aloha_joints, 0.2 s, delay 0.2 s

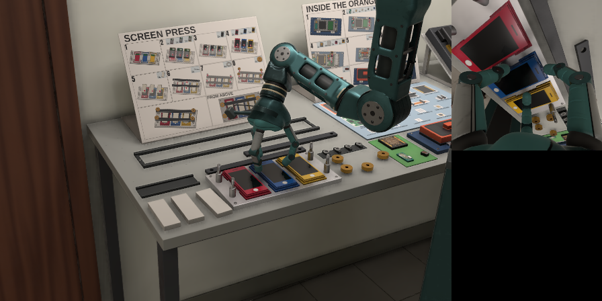R joints 20 -6 113 43 -109 95, 334 -16 904, -1 1 -100, -19 -98 -1, 67, tips 0 -42 152, 36 21 152, -36 21 152. Torso joints 802. Base. Camera -69 1199 1596, 35 -82 -46, -92 -39 1
[0.346, -0.108, 1.968, 0.742, -1.900, 1.655, 0.45, 0.000, -0.042, 0.152, 0.036, 0.021, 0.152, -0.036, 0.021, 0.152, 0.802, 0.000, 0.000, 0.000]

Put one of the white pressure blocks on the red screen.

[0.343, -0.104, 1.985, 0.746, -1.914, 1.672, 0.47, 0.000, -0.045, 0.152, 0.039, 0.022, 0.153, -0.039, 0.023, 0.152, 0.802, 0.000, 0.000, 0.000]
